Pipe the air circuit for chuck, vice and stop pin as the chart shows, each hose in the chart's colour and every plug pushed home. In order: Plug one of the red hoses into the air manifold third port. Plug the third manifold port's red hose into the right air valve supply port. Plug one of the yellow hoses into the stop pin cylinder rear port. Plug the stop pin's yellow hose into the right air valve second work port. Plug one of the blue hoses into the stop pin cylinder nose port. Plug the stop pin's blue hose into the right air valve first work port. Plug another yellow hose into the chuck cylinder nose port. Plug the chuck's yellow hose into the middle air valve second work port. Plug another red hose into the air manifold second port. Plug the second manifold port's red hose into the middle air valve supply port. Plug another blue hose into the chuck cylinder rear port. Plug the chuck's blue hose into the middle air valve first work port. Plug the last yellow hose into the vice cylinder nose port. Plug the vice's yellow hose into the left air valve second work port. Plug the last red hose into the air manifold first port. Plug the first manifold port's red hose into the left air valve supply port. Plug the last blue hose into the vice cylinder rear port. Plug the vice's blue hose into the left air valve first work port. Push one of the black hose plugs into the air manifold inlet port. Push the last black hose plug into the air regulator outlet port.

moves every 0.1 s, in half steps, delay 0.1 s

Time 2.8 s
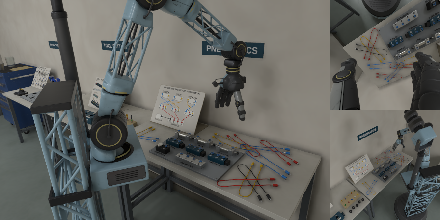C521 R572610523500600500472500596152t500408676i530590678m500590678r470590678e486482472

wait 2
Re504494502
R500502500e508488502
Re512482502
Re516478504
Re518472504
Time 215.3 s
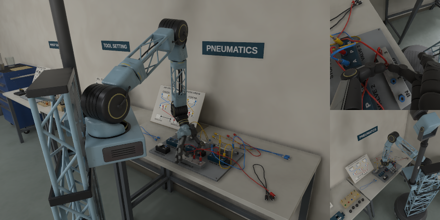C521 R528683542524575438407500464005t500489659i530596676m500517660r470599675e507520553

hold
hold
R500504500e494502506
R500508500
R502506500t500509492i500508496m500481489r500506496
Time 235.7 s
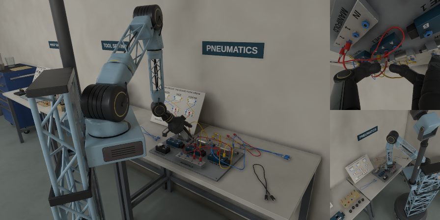C521 R526668566564577508489499599018t500478657i530622660m500520660r470620661e478499556

R496464476e494466474
Rr500503497
Rr500503497
Rr500506495
R498494494t500499500m500502500
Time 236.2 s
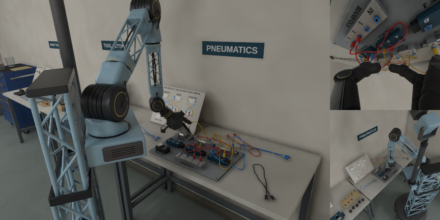C521 R525664563564577507489499599018t500478657i530622660m500519660r470618663e477495552

R494470476500502500500
R488442462500506500500
R474430480502516502500
R460436514504524502500
R446456550506530502500e458466476
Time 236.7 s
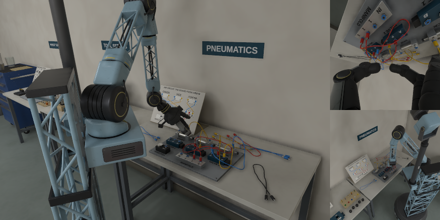C521 R520651560564577503498497600021t500477658i530622660m500521660r470624657e469483544

R438474568506532502500e494490490
R434488578506534504500e506508506
R428494588506536504500
R420498594506536504500
R418500594506536502500e496536538
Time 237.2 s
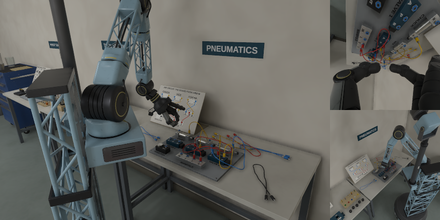C521 R503647579561579489528492596021t500477658i530622660m500521660r470624657e466484546

R422502592508536502500
R424506592508538502500
R422512592506536500500
R422520590504536500500
R428534586502536500500e476578564
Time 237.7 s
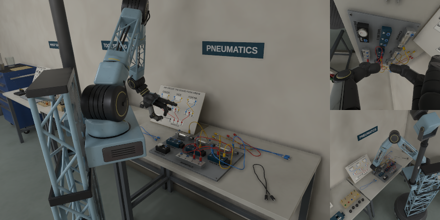C521 R483649602554580474557488581021t500477658i530622660m500521660r470624657e464497558

R436554580502536500500e476592568
R448576566502536500500e482606568
R466598544502536500500e494612562
R482608526502532500500e502612554
R492606514502526500500e504602544
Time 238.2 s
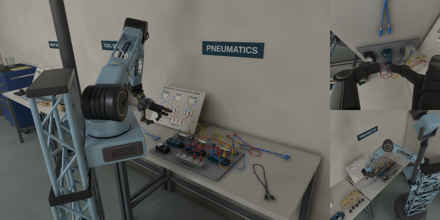C521 R471669617543580459580487559021t500477658i530622660m500521660r470624657e461524574

R496584508502520500500e506576528
R500546502
R500514500
hold
hold
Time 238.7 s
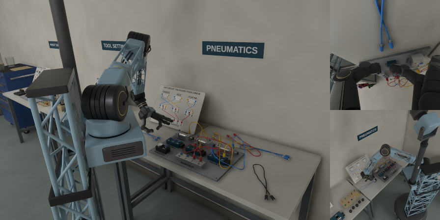C521 R471680618540580455585487552021t500477658i530622660m500521660r470624657e462534578

R498518500
R496538500
R494550500
R496548502500502500500
R496544498e494536510
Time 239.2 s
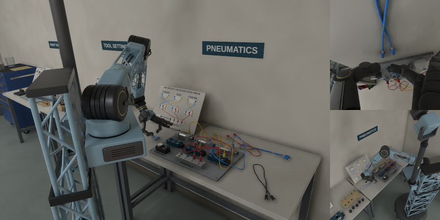C521 R470689618539580455585487551021t500477658i530622660m500521660r470624657e462542580

R500538500e492530508
R500528500e492520506
R500520498
R500512498
R500508500
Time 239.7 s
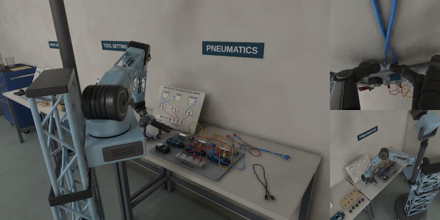C521 R469696618539580455585487551020t500477658i530622660m500521659r470624657e460547582

hold
hold
Rm500501502
hold
hold
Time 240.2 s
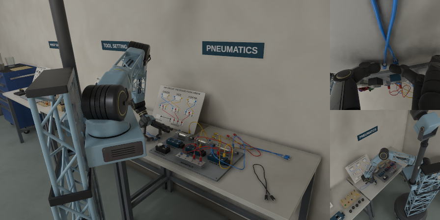C521 R470696618539580455585486551020t500477657i530622660m500520659r470624657e460547582

Rt500502501i500503497m500500502
Rt500505500m500496501
hold
Rt500505500m500496501
Rm500496501
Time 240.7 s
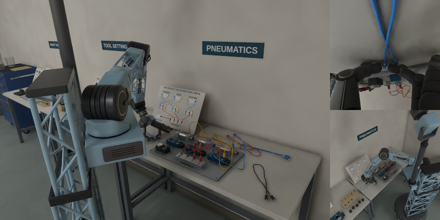C521 R469696618539580455585486551011t500481658i530621660m500516659r470624657e460547582

Rt500503500m500496501
Rt500503500m500496501
Rt500504500m500496501
Rt500500499m500499500
Rt500505496i500501499m500491495r500498501
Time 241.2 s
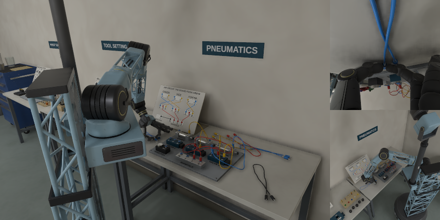C521 R469696618539580455585486551005t500484659i530621660m500512660r470624657e460547582

Rt500510493i500498502m500483489r500495505
Rt500515491i500494505m500478485r500492506
Ri500493506r500492506
R500496500t500516490i500492506m500477485r500492506
R502488498i500493505r500492505
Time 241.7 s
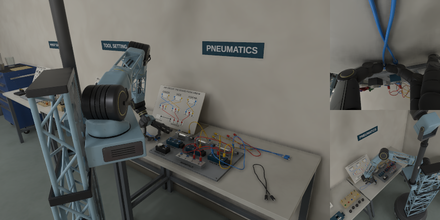C521 R469696618539580455585487551005t500483659i530614666m500511659r470615665e460547582

R502480498r500492505
R500472498t500515490i500495503m500479487r500492505
R500464500t500512492i500495503m500484491r500492505
R500454500t500508494i500494504m500490495r500492505
R500442500i500494503r500492504e500452486
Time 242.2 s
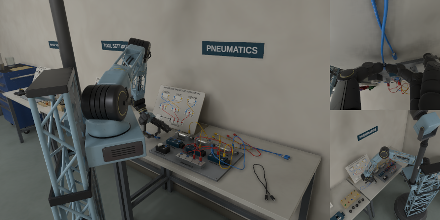C521 R470688618539580455585487551005t500483659i530606671m500511659r470603672e462541580

R500440498i500496502r500491504e500452486
R498458500t500508495i500499500r500493503e500468490
Ri500498501m500489494e502490496
R500500498
Ri500496502
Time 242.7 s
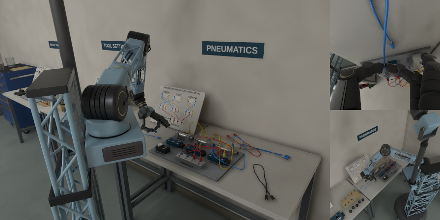C521 R469680618539580455585487551005t500484658i530601674m500512660r470594676e462534578

hold
hold
R500478498506486500500
R500456496512470502500i500498501
R498442496516462502500t500509495m500488493e482404464
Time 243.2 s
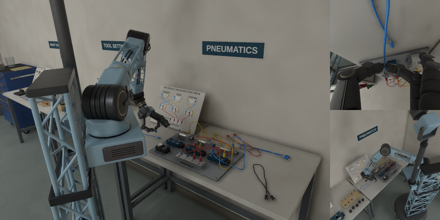C521 R470676618543582462580485558005t500484658i530598675m500512660r470594676e461528576

R500448494516462504500t500510494m500485491e482410462
R502454496516462506500t500512493m500483490r500501500
R504454496516462506500t500513492m500481488
R504450494516464508500t500514491m500479486
R502450494516464510500t500516489m500476484
